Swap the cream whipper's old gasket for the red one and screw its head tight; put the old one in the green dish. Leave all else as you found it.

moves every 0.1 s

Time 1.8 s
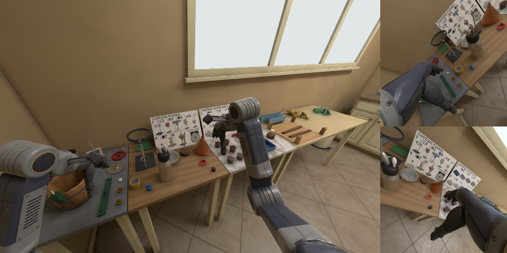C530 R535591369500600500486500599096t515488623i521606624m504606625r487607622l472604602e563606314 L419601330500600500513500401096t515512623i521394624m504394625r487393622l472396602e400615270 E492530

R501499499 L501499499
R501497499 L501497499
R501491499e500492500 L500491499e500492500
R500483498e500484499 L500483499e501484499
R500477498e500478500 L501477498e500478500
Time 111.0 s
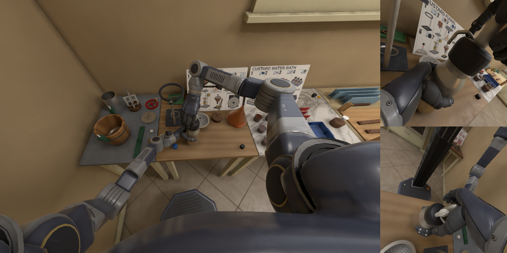C557 R507637348499600500473499404081t515499624i521595626m504595625r488595622l473595607e569576328 L510672348594534492491500400065t516493624i521415625m505412625r488410622l473410609e435631257 E487557

R501517498t500512500i500489500m500488500r500489500l500488502e489503502
R500510499t500512500i500489500m500488500r500489500l500488501
R500504499500500500500t500501500i500489500m500489500r500489500
R500502499t501518499i500492500m500497499r500498500l500503499
Rt503541492i500483498m500492498
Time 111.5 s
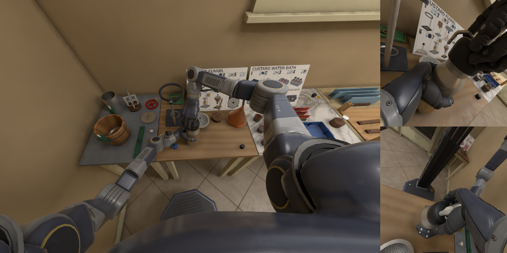C557 R507642348500600499480499402064t515505624i521584626m504584626r488580622l473581609e566578329 L510672348593535492491500400065t515493624i521415625m505412625r488410622l473410609e434631258 E487557

Rt505559481i499474495m501488497l500503500
Rt504555482i499471495m501485497
R499501499500506500500t504555480i499466493m501479496r500496500l500496500
R499501498500519500500
R500502498501532500500e530506490
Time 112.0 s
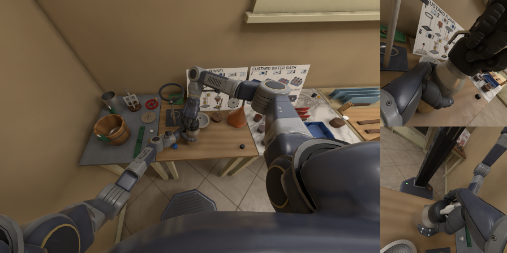C557 R507642349500600500467500406061t514510624i522586625m504587625r488581622l473581609e569579328 L510672348594534492491500400065t515493624i521415625m505412625r488410622l473410609e435631257 E487557

R500502499500542500500t506555480r500492499
R500502499500548500500
R500502499500550500500e544509475
R500502499500551501500
R500502500500551500500e536500475
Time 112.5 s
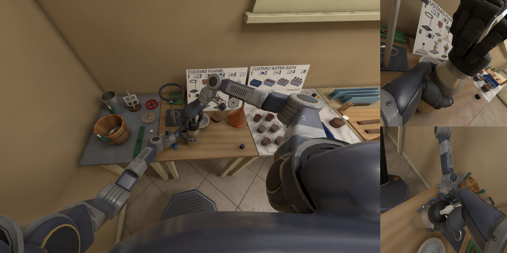C557 R507642348500600500406500465061t515510624i522586625m504587625r487579622l473581609e592583316 L510672348593535492491500400065t515493624i521415625m505412625r488410622l473410609e434631258 E487557

R499502500500548500500
R500502500501542500500e520487488
R500503499501538500500e513496490
R500503499500537501500e507522484
R500502499500538501500e499545479
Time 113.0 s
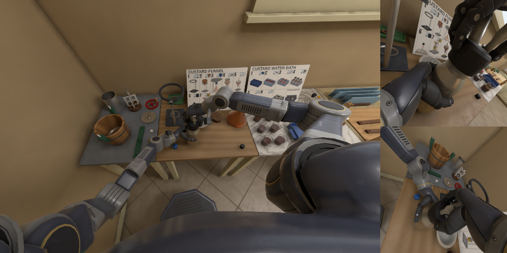C557 R507643348500600500409501542061t515510625i522586625m504586625r487579622l473581609e602583308 L510672348593535491491500400065t515493624i521415625m505412625r488410622l473410609e434631258 E487557

R500502500500540500500e490547483
R500502501500545500500
R500502501501549500500
R500502501501550500500
R501502501501549500500t503541489i498476497m500485498r501496499e459524511
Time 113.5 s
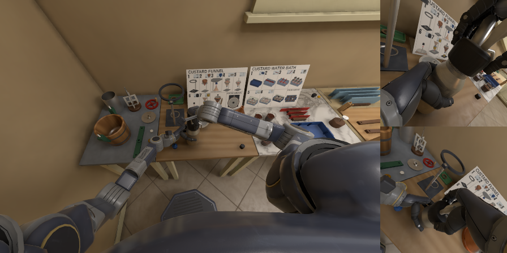C557 R506643348500600499472501596061t515510625i522586625m504586625r487579622l473581609e590605304 L510672348593535492491500400065t515493624i521415625m505412625r488410622l473410609e434631258 E487557

R501502501501543499500t501513499i499493500m500496500r500499500
R501502500501533499500t500499500i500501500m500501500r500501500l500501500
R501502500501518500500t499499500i500503500m500503500r500503500l500503500 Lt500446485i500527497m499515498l500505501
R502501499500506500500t500498500i500504500m500504500r500504500l500504500
Rt500498500i500504500m500505500r500506500l500506500
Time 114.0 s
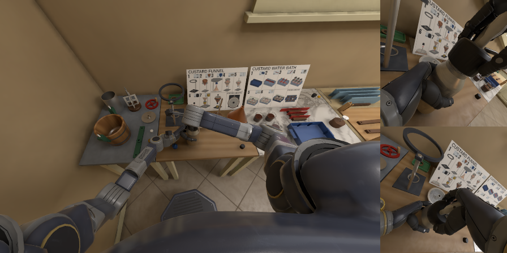C557 R507643348500600499520500598068t516506624i522589625m504589625r488581622l473583609e577610307 L510672348593535492491500400065t515493624i521415625m504412625r488410622l473410609e435631258 E487557

Rt500487499i500511500m500512500r500514500l500512498
Rt499489499i500508500m500508500
Rt499495500i499503500m500503500
R499497499t500502500i499496500m500496500
R499493499t500504501
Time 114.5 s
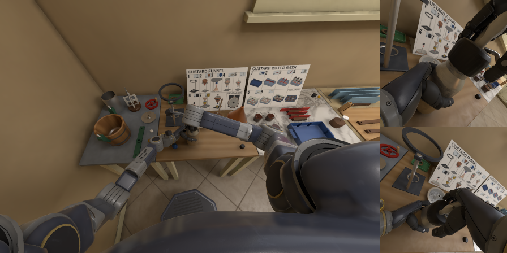C557 R507643348500600500520500598085t515496624i521596625m504597625r488595622l473595607e576610307 L510672348593535492491500400065t515493624i521415625m504412625r488410622l473410609e434631257 E487557

R500486499500497500500i500498500
R500478499501490500500e509487506
R500478499500477500500
R500489499500461500500
R501497499500451500500e543484484
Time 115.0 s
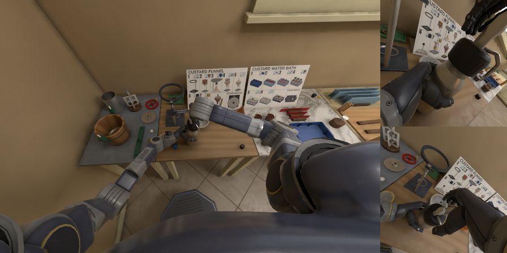C557 R507635348500600500484500599080t515499625i521594625m504594625r488595622l473595607e585605307 L510672348594534492491500400065t515493624i521415625m504412625r488410622l473410609e435631257 E487557

R501499499500449500500
R500500499500450501500
R499500499500453501500
R500499500500456501500
R500499500500456501500e502478512
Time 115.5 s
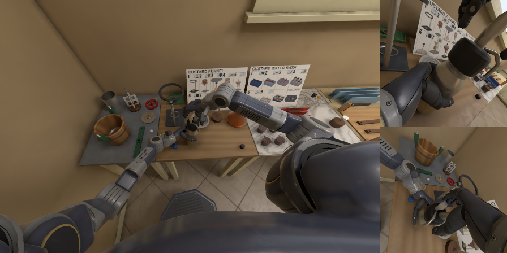C557 R507635348501600500411501546080t515499625i521594625m504594625r488595622l473595607e600593304 L510672348593535492491500400065t515493624i521415625m504412625r488410622l473410609e434631258 E487557

R499499500500456501500
R499499500500454501500
R499500499499450500500
R499500499500448500500e466490530
R499499499500447500500
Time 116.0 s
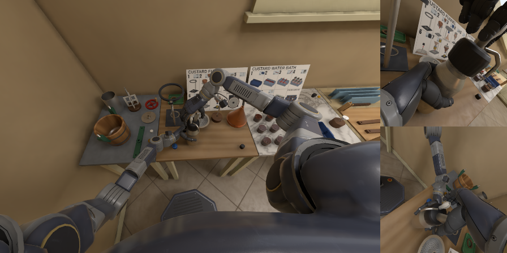C557 R507635348500600500410500457080t515499625i521594625m504594625r488595622l473595607e589587316 L510672348593535492491500400065t515493624i521415625m504412625r488410622l473410609e434631257 E487557

R499499499500447500500e456481530
R499500498500447500500e453479527
R500506499500455500500
R500517499500470499500
R500522499501484499500t500507500i500492500m500492500r500492500l500493502e481502504
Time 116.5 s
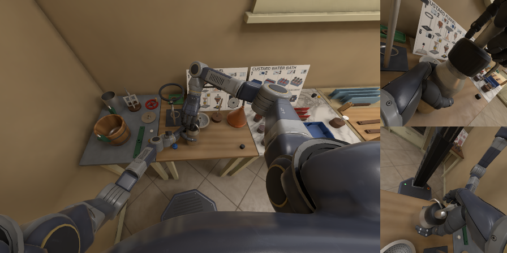C557 R507638348500600500474499403080t515499625i521594625m504594625r488595622l473595607e568581327 L510672348593535492491500400065t515493624i522415625m504412625r488410622l473410609e435631257 E487557

R500517499501493500500t500511500i500488500m500488500r500488500l500489502
R501509499t500510500i500489500m500488500r500488500
Rt500510500i500501500m500494500r500490500l500494500
R500502499500501499500t501518499i500490500m500496499r500498500l500499500
Rt502539493i499478498m500490498
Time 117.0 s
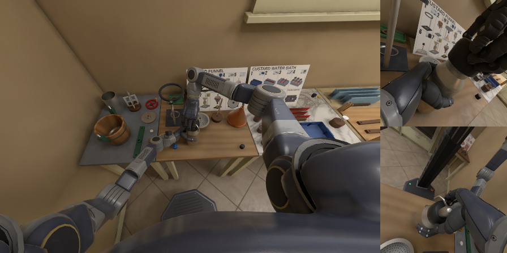C557 R507643348500600500480500402064t515508625i521587626m504586626r488580622l473583609e566582328 L510672348593535492491500400065t515493624i522415625m504412625r488410622l473410609e434631258 E487557

Rt505554483i499468495m501483497
R500502499501502500500i499469494
R500502499501514500500t505554481i499466493m501479496r500497500l500496500
R500502498500528500500i499465493
R500502498500539500500r500497500e534511486
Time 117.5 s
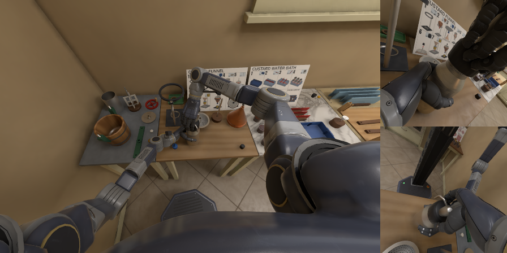C557 R507643348500600500460500408061t515510625i522586626m504586625r488580622l473581609e571584326 L510672348593535492491500400065t515493624i522415625m504413625r488410622l473410609e435631257 E487557

R500502499500546500500r500492499
R500502499500549500500e542515474
R500502499500550500500
R500502499500551500500e536510471
R500502500500551500500
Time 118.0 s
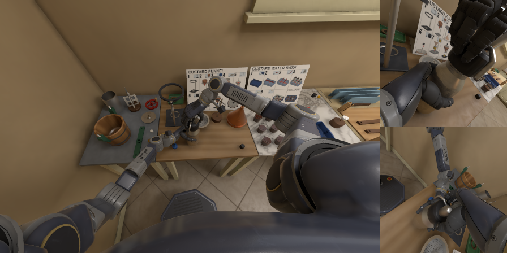C557 R507643348501600500403500476061t516510625i522586626m504586625r487578622l473580609e592590312 L510672348593535492491500400065t515493624i522415625m504412625r488410622l473410609e434631258 E487557

R500502500501548500500
R500503499501546500500t504554480r501496499e513520475
R500503499500545500500e501535474
R500502500500544500500
R500502500500545500500r501494499
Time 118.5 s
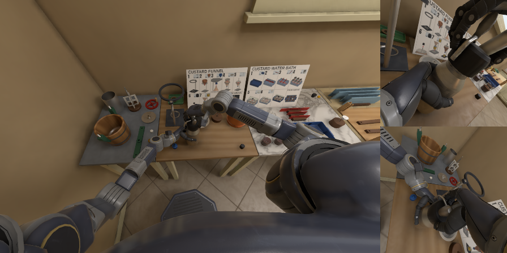C557 R507643348500600500419500558061t516510625i522586626m504586625r487578621l473580609e598601300 L510672348593535492491500400065t515493624i521415625m504412625r488410622l473410609e434631258 E487557

R500502500500548500500
R500502500500550500500
R500502501500551499500 Lt501446484m501515497r501509499l499505501
R501502501501547499500t501530495i498482499m500489499r500498500
R501502500501540499500t500501500i500501500m500500501r500501500e464511511
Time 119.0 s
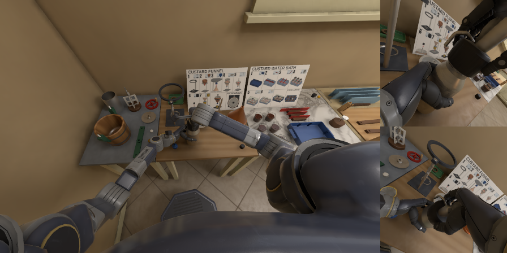C557 R506643349500600500496500600062t516509625i522586626m504586625r487577621l473580609e580615300 L510672348593535491491500400065t515493624i522415625m504412625r488410621l472410609e434631258 E487557

R501502499500527500500t500499500i500502500m500502500r500502500l500502500
R501502500500513500500t500499500i500503500m500503500r500503500l500503500
Rt501498500i500504500m500504500r500504500l500505500
R501500499t501493499i500508500m500507500r500510500l500509500
Rt500487499i499511500m500511500r500514500l500511498
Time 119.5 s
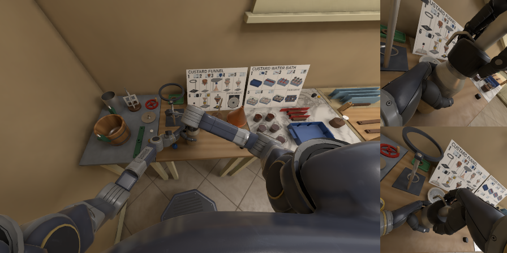C557 R507644348500600500520500598073t516504624i522592626m504591626r487583621l472587609e573617302 L510672348593535492491500400065t515493624i522415625m505413625r488410621l472410609e434631258 E487557

Rt499489499i499506500m500506500l501507498
R500498500i499499500m500500499l500504498
R500494500t499499500i499495500m500496500
R500488499500498500500t499502501
R500479499500491500500t500505501
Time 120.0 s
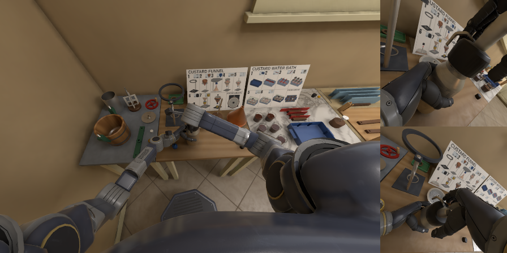C557 R507641348500600500519500598086t515494624i521594626m504594625r487594621l473592608e573616303 L510672348593535492491500400065t515493624i522415625m505413625r488410621l472410609e434631258 E487557

R500477499500480500500t500505501e517488505
R500486499500464500500e532488495
R500496499500452500500t500502500e541488486 Lt502446485r500510500l501505501
R501500498500448501500e540485485
R500500498500448501500
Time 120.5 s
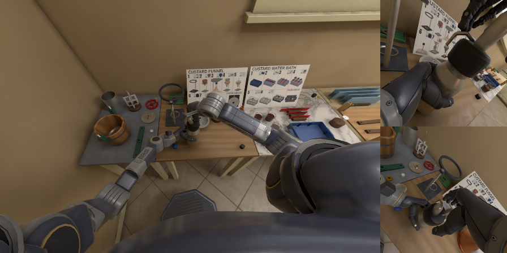C557 R507635348501600500450501587080t515499624i521594626m504594626r487594621l473592608e589609300 L510672348593535492491500400065t515493624i522415625m505413625r488410621l473410609e434631258 E487557

R500499499500450501500
R500499500500451501500
R499499501500452501500
R499499500500452501500
R499499499500450501500
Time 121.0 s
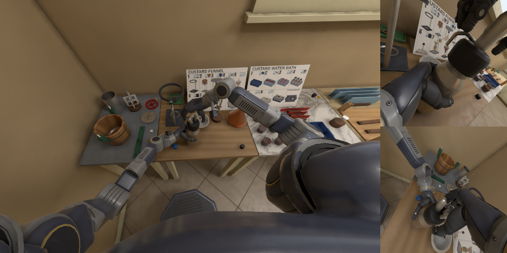C557 R507635348501600500400501510080t515499624i521594626m504594626r487594621l473592608e595598305 L510672348593535492491500400065t515494624i522415625m505413625r488410621l473410609e434631257 E487557

R499499499500448500500
R499500499500448500500
R499500499500447500500e462479533
R499499498500447500500
R499500498500448500500
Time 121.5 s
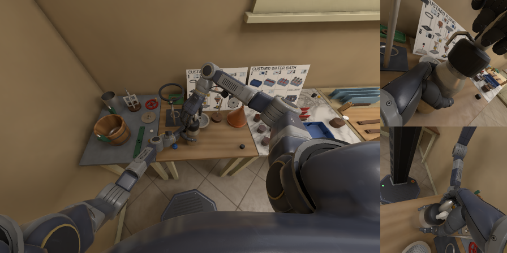C557 R507635348500600500439500421080t515499624i521594626m504594626r487594621l473592608e577588322 L510672348593535492491500400065t515494624i522415625m505413625r488410621l473410609e434631257 E487557

R499509499500459500500e463486517
R500520499500474499500t500503500i500499500m500498500r500497500l499496501
R501521499500487499500t500511500i500491500m500490500r500489500l499488501
R501515498t500512500i500490500m500488500r500488500
R500507499t500511500i500490500m500488500r500488500l500494499
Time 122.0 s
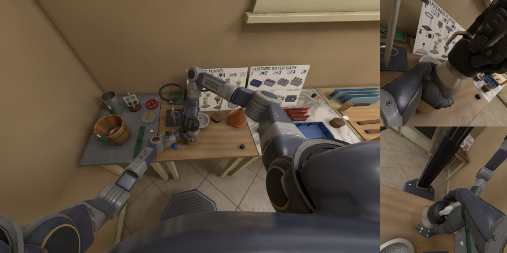C557 R507643348500600499480499402065t515507624i521587626m504587626r487585621l472580610e565586326 L510672348593535492491500400065t515493624i522415625m505413625r488410621l473410609e435631257 E487557

R500503499t500504500i500499500m500499499r500498500l500505499
Rt501527497i500489500m500494499
Rt503547488i500477497m500488497l500504500
Rt505555482i499471496m500483497
R500502498501501500500t505553482i499470495m500482497
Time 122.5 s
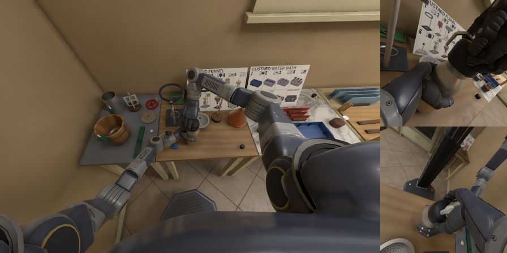C557 R507643348500600499480499402062t515511624i521587626m504588625r487583621l472585609e565587326 L510672348593535492491500400065t515494624i522415625m505413625r488410621l473410609e435631257 E487557

R500502498501511500500t505554480i499467494m500478496r500497500l500496500
R499502498500525500500
R500502499500537500500e530513486
R500503499500545500500r501492499
R500503499500549500500
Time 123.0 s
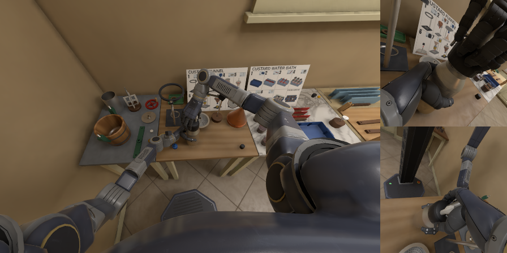C557 R507643348500600500434500425061t516511625i521587626m504587625r487580621l472581609e577592320 L510672348593535492491500400065t515494624i522415625m505413625r488410621l473410609e434631258 E487557

R500502499500551500500e537520469
R499503499500551500500
R499503500501550500500
R500503500501549500500e521515470
R500503500500549500500t503554479i499466493m501478496r500496500
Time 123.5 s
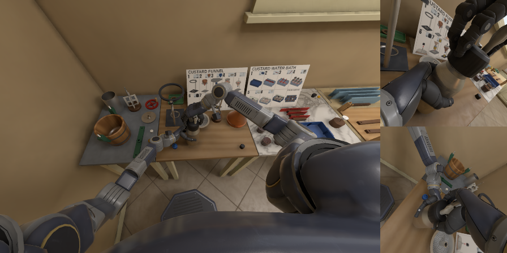C557 R507643348501600500400501509061t517511625i521587626m504587625r487579621l472581609e594602303 L510672348593535492491500400065t515493624i522415625m505413625r488410621l473410609e434631258 E487557

R500503500500548500500
R500503500500548500500
R500503500500549500500i498467494r501498500
R500502500501549500500 Lt503446485l500505501
R500502501501550499500
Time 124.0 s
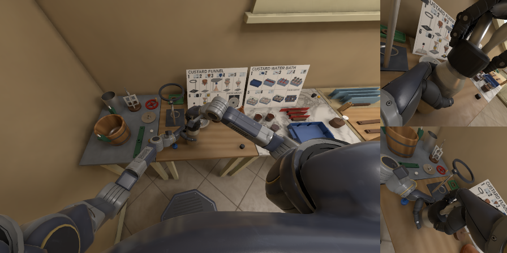C557 R506644348500600500446500584061t516511624i522587625m504587625r488579622l472581609e589614294 L510672349593535492491500400065t515493624i522415625m505413625r488410621l473410609e434631258 E487557

R501502501500551500500t503553481i498468494m500480496
R501502500500546500500t500527495i499485499m500490499r500499500e463513510
R501502500501539499500t501500500i501500500m501500500r500501500
R501502500501526500500t500499500i500502500m500502500r500502500l500502500
R501502499500511500500t500498500i500503500m500503500r500503500l500504500
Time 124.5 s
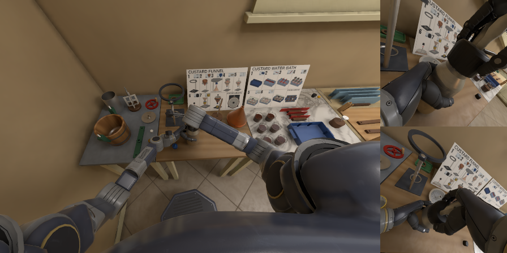C557 R507644348500600500518500598066t516507624i522588625m505588625r487580622l472582609e572620298 L510672348593535492491500400065t516494624i522415625m505413625r488410621l473410609e435631258 E487557

R502501499t500498500i500504500m500504500r500504500l500505500
R501499499501501500500t500491499i500508500m500508500r500510500l500509499
R500499499t499487499i500510500m500510500r500513500l500510498
Rt499492500i499505500m499505500
R500497499t499499500i499499500m499499500l500503499
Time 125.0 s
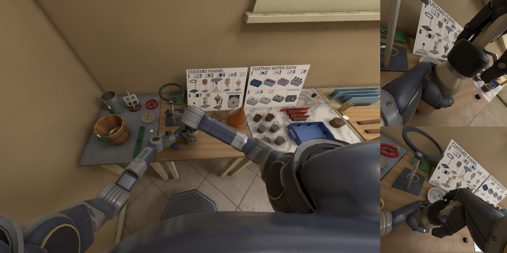C557 R507644348500600500520500598088t516495624i522599625m504598625r487593622l472594607e571621298 L510672348593535492491500400065t516494624i522415625m505413625r488410621l473410609e434631257 E487557

R500493499t500503501i499495500m500496500
R500486499500496500500t500503501i500497500m500497500
R500478499500489500500
R500478499500478500500e518489505
R500489499500462500500t500501500e532490494
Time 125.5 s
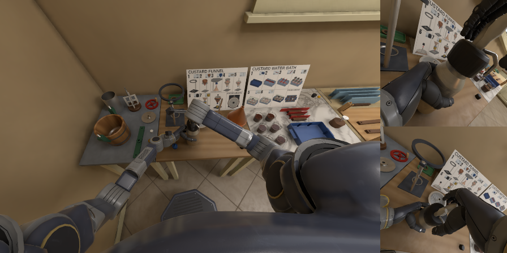C557 R507636348500600500502500600081t515499625i521594626m504594625r487595622l472595607e575617300 L510672348593535492491500400065t516494624i522415625m505413625r488410621l473410609e435631257 E487557

R501497499500451500500e539490487 Lt501445485r501509499l500504501
R501499498500447500500
R500499498500447501500
R500500500500449501500
R500499500500450501500
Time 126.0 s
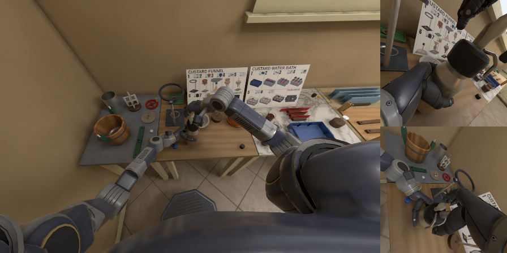C557 R507636348501600500418501557080t515499625i521594626m504594625r487595622l472595607e592609297 L510672348593535492491500400065t516494624i522415625m505413625r488410621l473410609e434631257 E487557

R500499500499450501500
R499499500499449501500
R499499499500448501500
R499500499500448500500
R499500499500447500500e468476535
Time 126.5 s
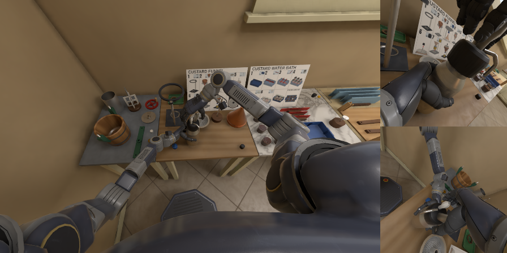C557 R507636348501600500407501463080t515499625i521594626m504594625r487595622l472595607e586598312 L510672348593535492491500400065t516494624i522415625m505413625r488410621l473410609e434631257 E487557

R499499499500447500500
R499499499500447500500
R499503498500452500500e460480523
R500514498500465500500
R501521499500479500500t500504500i500495500m500494500r500495500l501495502
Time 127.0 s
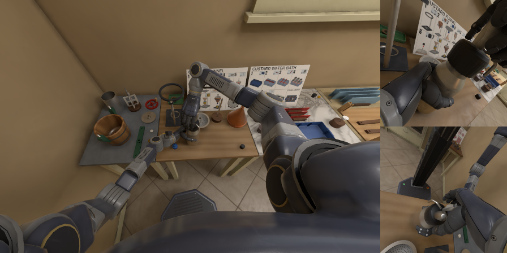C557 R507638348500600500472500404080t515499625i521594626m504594625r487595622l472595607e567587325 L510672348593535492491500400065t516494624i522415625m505413625r488410621l473410609e435631257 E487557

R501519499t500511500i500489500m500488500r500489500l501489502
R501512499501498500500i500489500m500488500r500489500l500489502
R500505499t499501500i500489500m500489500r500488500l500494500
Rt500511500i500494500m500497500r500498500l499500500
Rt501534495i499483499m501492498l500501500
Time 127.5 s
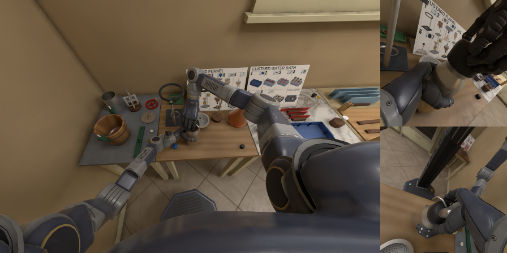C557 R507643348499600499480499402065t516506625i521586626m503586626r487580622l472584609e564589326 L510672348593535492491500400065t515493624i522415625m505413625r488410621l473410609e434631258 E487557

R500503500501501499500t504553485i499473496m501486497
R500503500501510499500t504553483i499470495m501483496
R500503499500524500500t504554481i499466493m501479496r500497500l500497500e519508492
R500503498500537500500i498465493m501478496r500496500l500496500
R500504499501547500500t505552481
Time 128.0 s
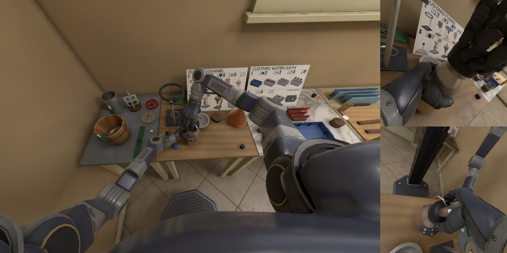C557 R507643348500600500450500414061t515511625i522587625m504587625r487581622l472582609e572592322 L510672348593535492491500400065t515494624i522415625m505413625r488410621l473410609e435631257 E487557

R500504499501551500500t505553481e539524470
R500504499500553500500r501492499e536524466
R500504500500553500500e531524463
R500504500501553500500e525522463
R500504500501553500500r500495499
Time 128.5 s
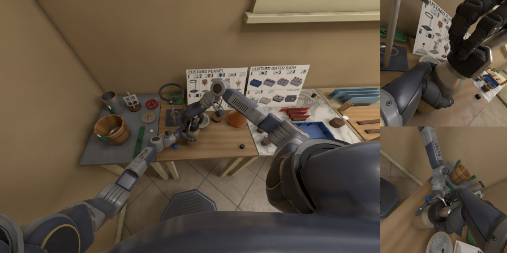C557 R507644348500600500400500494061t516511625i522587625m504587625r488578622l472581609e590604304 L510672348593535492491500400065t515493624i522415625m505413625r488410621l473410609e434631258 E487557

R500504500500553500500
R500504500500553500500r500497499
R500504501500553500500 Lr501510500l501504501
R500504501500553499500
R501503501500553499500t503549484i498468494m501481496r501496500
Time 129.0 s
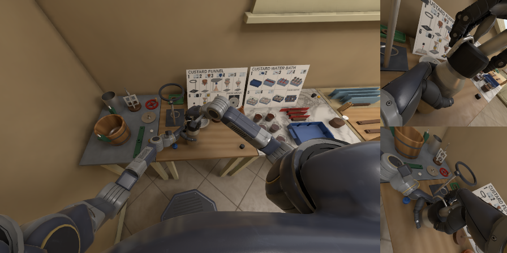C557 R506644348500600499440501580061t516510625i522587625m504586625r487578621l472581609e586617291 L510672349593535492491500400065t515493624i522415625m505413625r488410621l473410609e434631259 E487557

R501503501501547500500t501524497i499485499m501491499r500498500
R501503500501539500500t500499500i500501500m500501500r500501500e473511505
R502503500500525500500t500499500i500502500m500502500r500502500l500502500
R502503500500510500500t500498500i500503500m500503500r500504500l500504500
Rt500498499i500504500m500504500r500505500l500505500
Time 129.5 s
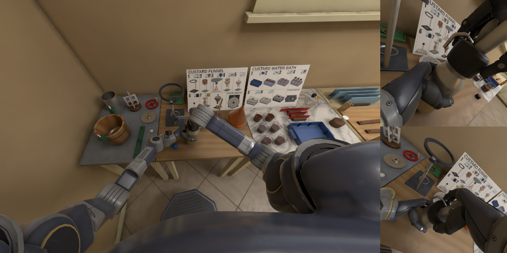C557 R507644348500600500493500600067t516507625i522589625m504588625r487580622l472583609e575623292 L510672348593534491491500400065t515493624i522415625m505413625r488410621l473410609e435631258 E487557

Rt500489499i500509500m500509500r500512500l500510499
Rt499487499i499510500m500510500r500513500l500511498
R500501500500501500500t498489499i499505500m500505500
R500500500t498496500i499498500m500499500
R500496500t498500500i500495500m500496500
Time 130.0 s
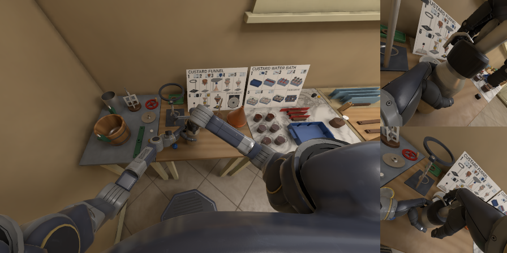C557 R507644348500600500494500600090t515493623i521598626m504597625r487594622l472595607e575623292 L510672348594534492491500400065t515493624i522415625m505413625r488410621l473410609e434631258 E487557

R500491500500499500500t499503501
R500482500501493500500t499505501
R500476499501485500500t500505501
R500482499500470500500t501504500
R500493499499455500500e530486497
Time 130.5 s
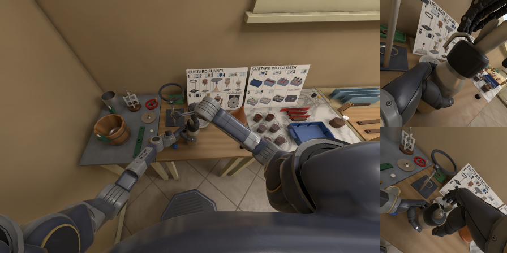C557 R507636348501600500468500595081t514498624i521594625m504594625r487594622l472595607e579619294 L510672348594534492491500400065t515493624i522415625m505413625r488410621l473410609e435631257 E487557

R501499498500449501500e532481499
R501500499500448501500
R500499499500448501500
R499499500500448501500
R499499500500448501500
